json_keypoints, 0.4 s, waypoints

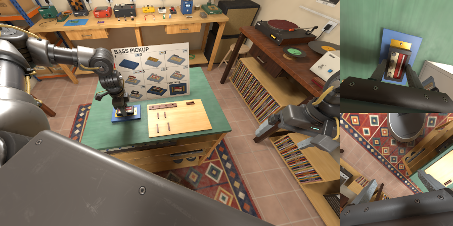R 390 -238 236, 0 0 -100, 0 100 0, 110. L 424 408 45, 0 0 -100, 87 49 0, 50. Base. Head 21 54. Camera 119 26 595, 55 21 -81, 35 -94 0
{"right": {"points": [390.2, -238.2, 356.2, 390.1, -303.1, 236.1, 390.3, -173.1, 236.2]}, "left": {"points": [424.2, 407.6, 165.5, 454.4, 424.8, 45.4, 393.3, 390.8, 45.5]}, "base": [0.0, 0.0, 0.000], "head": [0.360, 0.945]}

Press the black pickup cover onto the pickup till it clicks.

{"right": {"points": [390.2, -238.3, 356.1, 390.1, -303.3, 236.1, 390.3, -173.3, 236.2]}, "left": {"points": [424.2, 407.6, 156.7, 450.3, 422.4, 36.7, 397.7, 393.2, 36.7]}}
